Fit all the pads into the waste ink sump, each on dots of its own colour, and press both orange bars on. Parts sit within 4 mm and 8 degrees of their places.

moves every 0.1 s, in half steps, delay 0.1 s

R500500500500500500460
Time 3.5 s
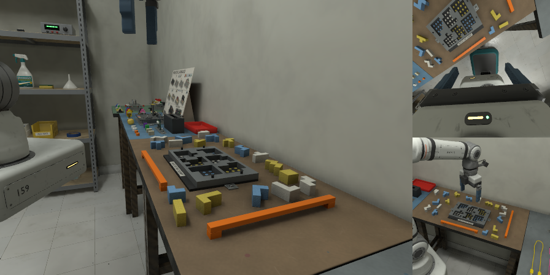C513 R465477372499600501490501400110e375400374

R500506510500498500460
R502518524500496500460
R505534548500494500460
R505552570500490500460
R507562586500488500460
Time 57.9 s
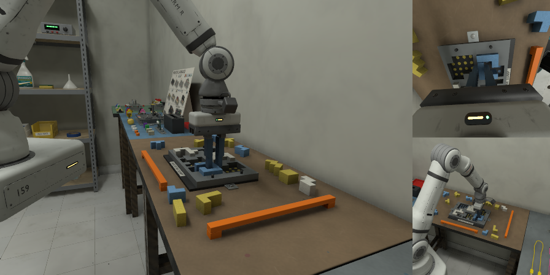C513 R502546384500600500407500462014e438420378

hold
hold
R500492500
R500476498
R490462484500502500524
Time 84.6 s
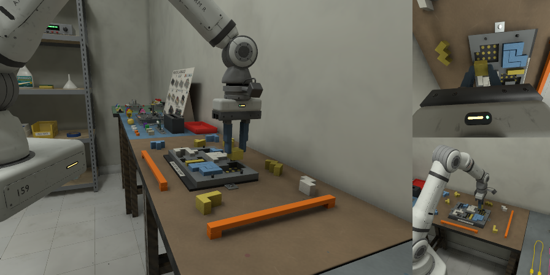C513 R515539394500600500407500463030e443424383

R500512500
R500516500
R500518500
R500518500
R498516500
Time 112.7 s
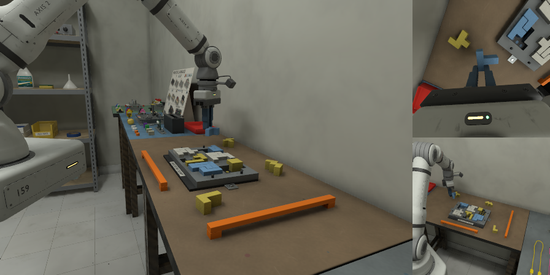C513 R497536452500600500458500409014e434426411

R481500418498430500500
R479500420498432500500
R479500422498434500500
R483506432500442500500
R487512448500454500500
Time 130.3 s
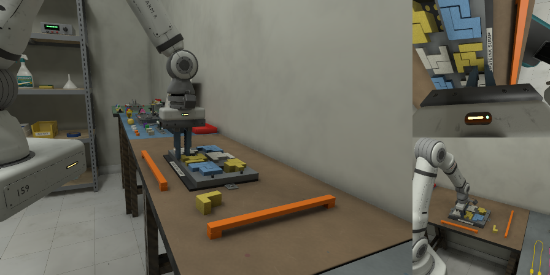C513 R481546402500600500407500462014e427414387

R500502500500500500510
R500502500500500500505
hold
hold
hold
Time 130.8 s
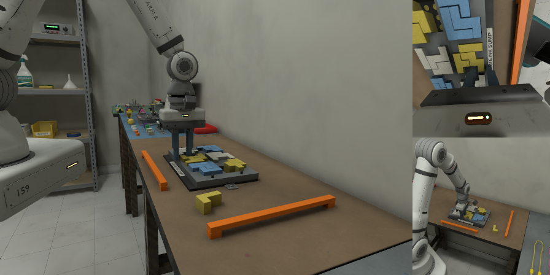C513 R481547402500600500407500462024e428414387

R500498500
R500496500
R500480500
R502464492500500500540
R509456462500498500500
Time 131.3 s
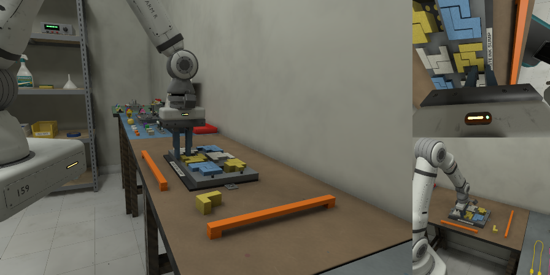C513 R481545402500600500407500462019e426413386

R521460430500494500500
R529476406500492500500
R533492396498492500500
R534500391498492500500
R532502390498492500500
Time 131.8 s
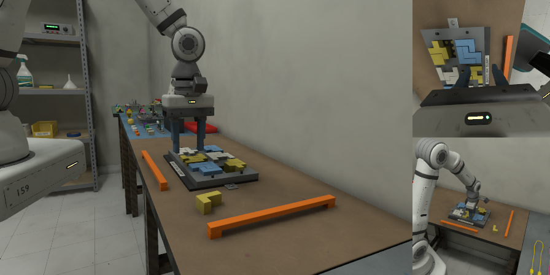C513 R488537383500600500410500457054e424411377

R532500390498492500500
R532504394500492500500
R529510410500494500500
R521516430498496500500
R511516460
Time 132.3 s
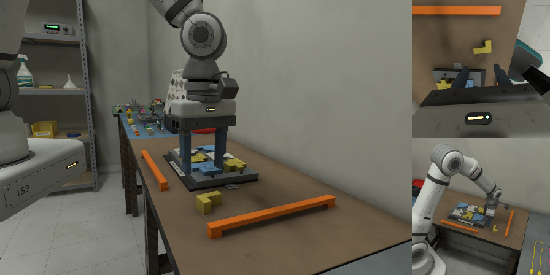C513 R497538355500600501413500451059e431415365

R506514484498498500500
hold
hold
hold
hold
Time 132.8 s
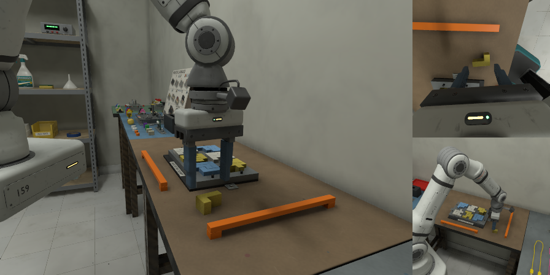C513 R498541349500600500414500450059e434417362

hold
R500510500
R500522500
R500532500
R498532500500500500485
R498522502
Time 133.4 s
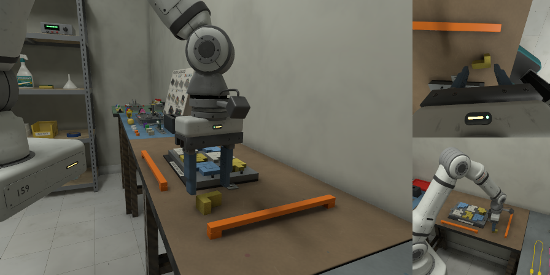C513 R499545349500600500414500450059e436419362

R500510500
R500504500
hold
R500502500500500500496
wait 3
R500482500
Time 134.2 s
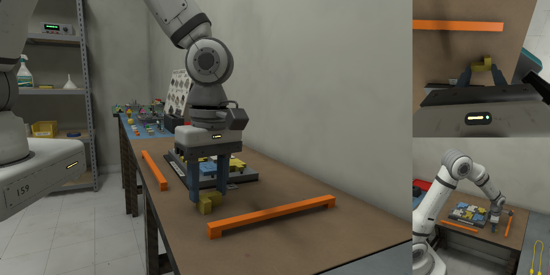C513 R498548350500600500414500450046e438420362

R500460504500494498500
R506444522500474498500
R511444542500452500500
R517464558500432502500
R519488568500420502500
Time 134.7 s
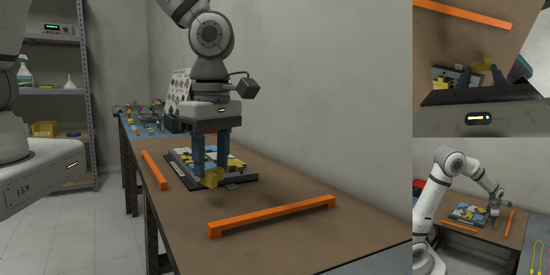C513 R500537356501600500429500429046e432416365

R521498572500414500500
R521500572500414500500
R521500572500416500500
R519502570500418500500
R517508560500428500500
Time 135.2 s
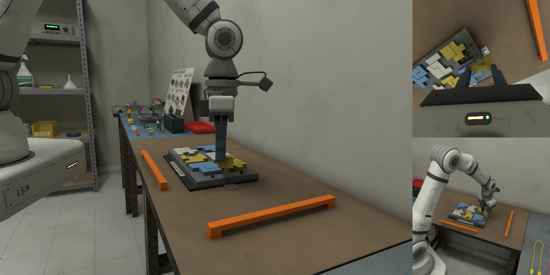C513 R505536375500600500501500400046e434417373

R513510548500442500500
R508512528500466500500
R504512512500486500500
hold
hold
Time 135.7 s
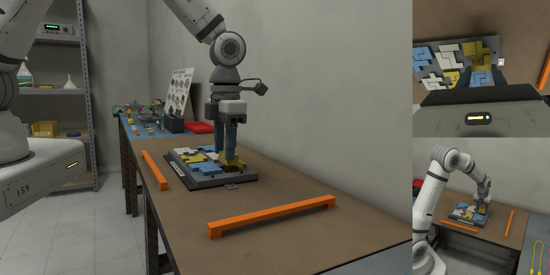C513 R508539384500600500538500407046e438420378

hold
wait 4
R498502500
R498506500
R498512500
R500516500
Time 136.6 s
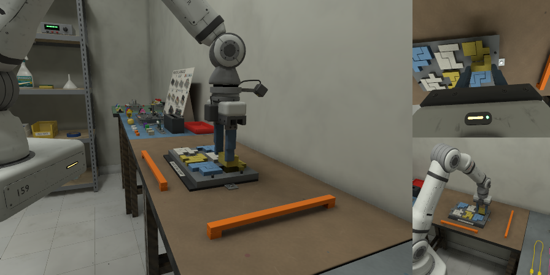C513 R508540384500600500537500407046e438420378

R500518500
R500518500
R498518500
R498516500
R500512500
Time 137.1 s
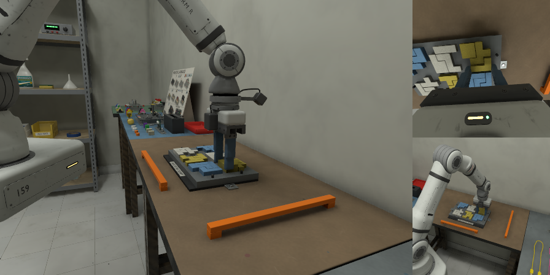C513 R507545384500600500537500407046e441422378

R500508500
R500504500
hold
hold
R500502500500498500510
R500502500500498500505
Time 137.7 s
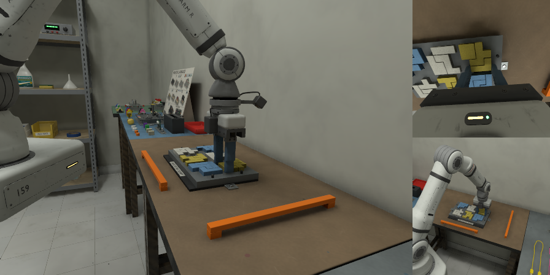C513 R508546384500600500537500407046e442423378

hold
hold
R500490500
R500472498
R506460484500500500496
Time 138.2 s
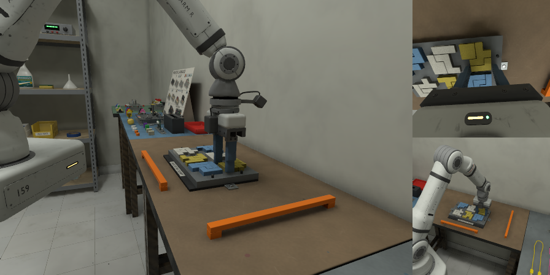C513 R508545384500600500538500407051e441423378

R517454456
R531464430500500500496
R537482413
R541496407500498500496
R543500405
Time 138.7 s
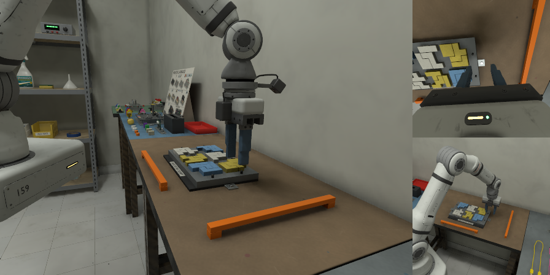C513 R515537368500600500538500408040e440421372

R541502405500498500496
R541502405
R537508415498498500496
R529520432
R519522456498500500496
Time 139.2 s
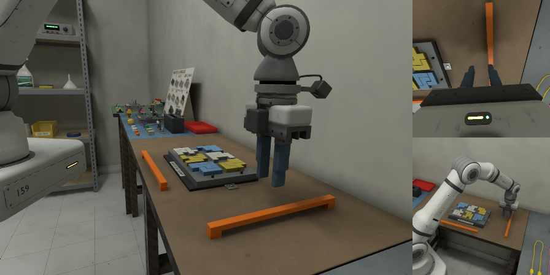C513 R526538344500600500540500408031e448429360

R508516480
R502508496
R500504500
hold
hold
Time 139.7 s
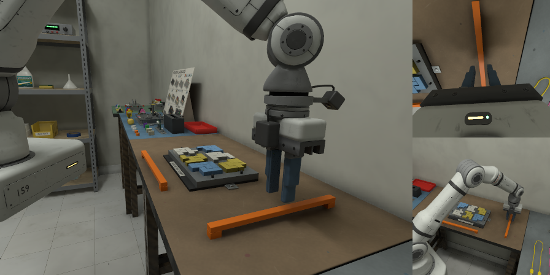C513 R528542340500600500540500408027e451434357

hold
hold
R500512500
R500524498
R502532498
R502530500500500500473
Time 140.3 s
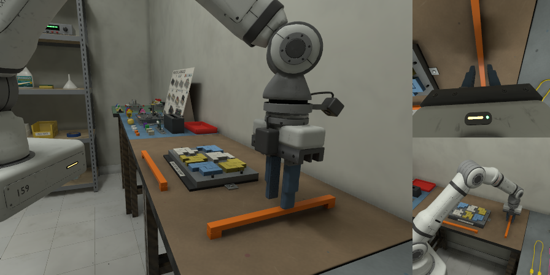C513 R528545339500600500540500408027e452435356

R500522500
R500510500
hold
hold
hold
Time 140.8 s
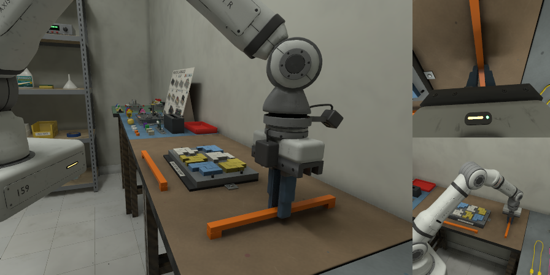C513 R528549339500600500540500408013e454437356

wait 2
R498480500
R498458504500496500500
R492438522500484500500
R487434544500470500500
R479454570500454500500
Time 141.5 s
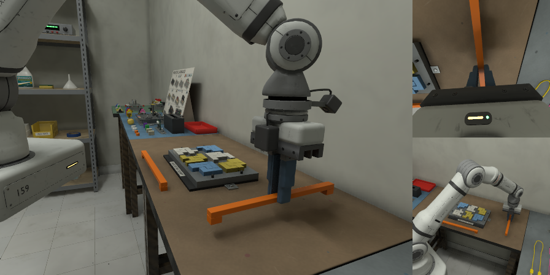C513 R527541341500600500545500411013e451433358

R471482590500442500500
R469498598500436502500
R469500598500434502500
R467500598502434500500
R467500598502434500500
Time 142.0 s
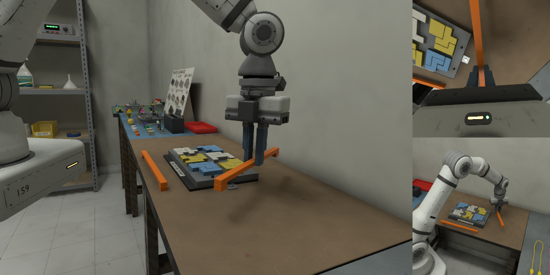C513 R520535364500600499584500446013e444424369

R469498598500434500500
R471500600500434500500
R469500598500434500500
R469502594500438502500
R475512580500448502500
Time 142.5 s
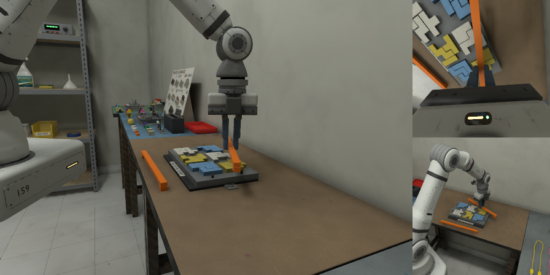C513 R511536391500600499600500506013e438420381

R481520562502458500500
R488520534502476500500
R494514512500492500500
hold
R500502500
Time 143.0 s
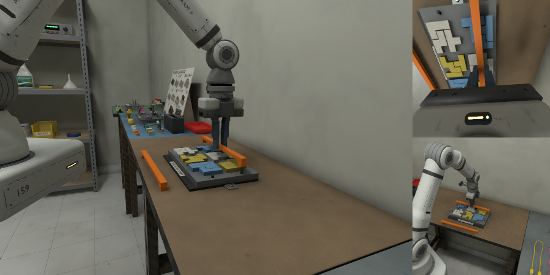C513 R506540405500600500593500537013e438421388

hold
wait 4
R500502502
R500506502
R500510502
R498512500
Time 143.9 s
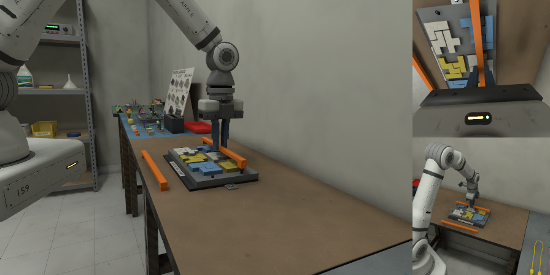C513 R506541405500600500593500537013e438421388

R498512500
R500510500
R500508500
hold
R500502502
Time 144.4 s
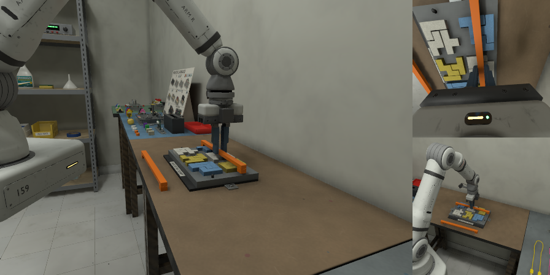C513 R506544405500600500593500537013e440422389

hold
hold
R500508502
R500514502
R500522502
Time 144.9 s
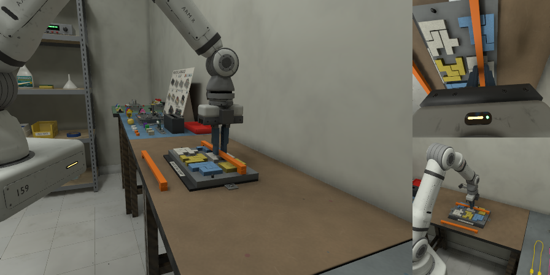C513 R506544405500600500593500537013e440423389

R500528502
R500528502
hold
hold
R498518502
R498510500
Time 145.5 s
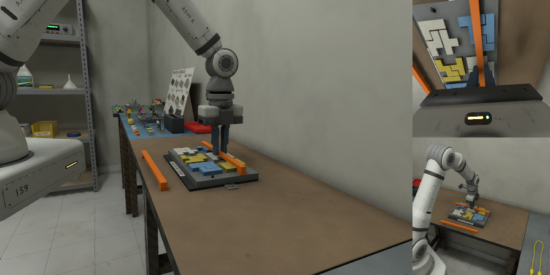C513 R506544405500600500593500537013e441423389

R498504500
R498498500
R498496500
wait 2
R498496500500500500510
R498496500500500500507
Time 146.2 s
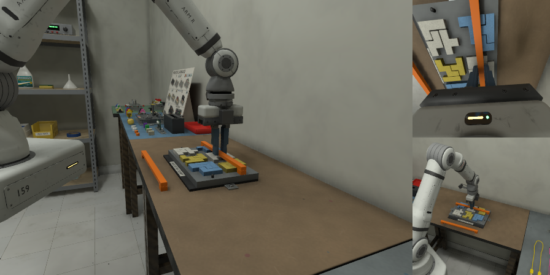C513 R506544405500600500593500537013e440423389

hold
hold
R500490500
R498470500
R474458492500500500506
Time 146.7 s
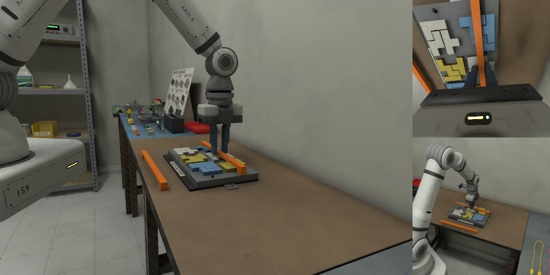C513 R506543405500600500593500537020e439422388

R438456483500498500500
R406468473
R388484470500498500500
R382498468
R382504466500498502500
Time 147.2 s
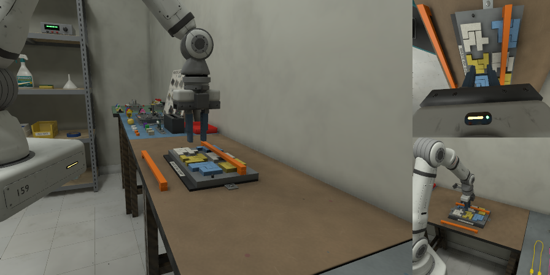C513 R488534400501600500592499538026e423411384

R396516469500498502500
R422532477500498502500
R452534487
R478526494
R494514500
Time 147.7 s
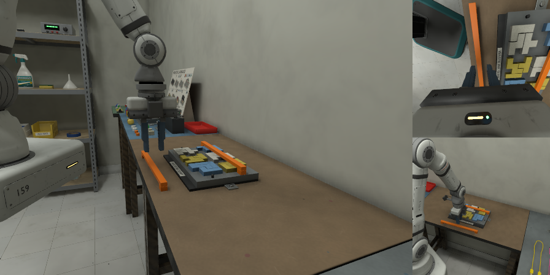C513 R463540393500600500592500540026e411406381

hold
R500500500
hold
hold
hold
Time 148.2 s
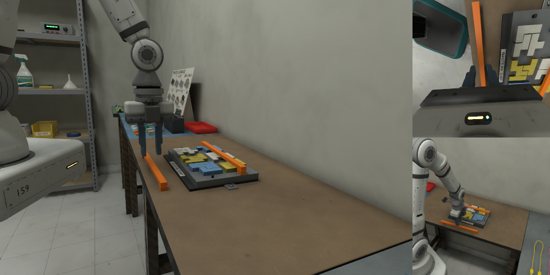C513 R463542393500600500592500540026e412406381

R500512500
R500524500
R500532500
R500532500500500500474
R500522500
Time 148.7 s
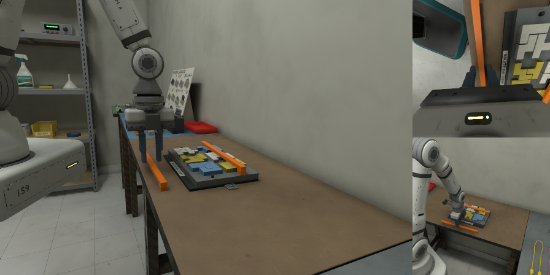C513 R463547393500600500592500540026e416408382

R500510500
hold
hold
hold
hold
R498482500
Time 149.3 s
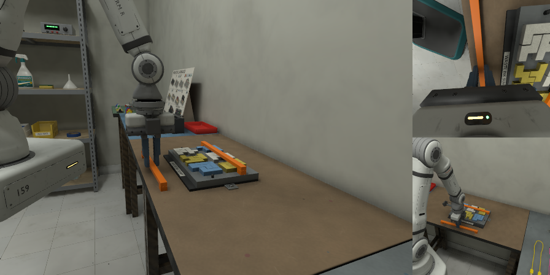C513 R463549393500600500592500540013e419409383

R504462500
R526440504
R552434509
R582456517500502500500
R600486521500504500500
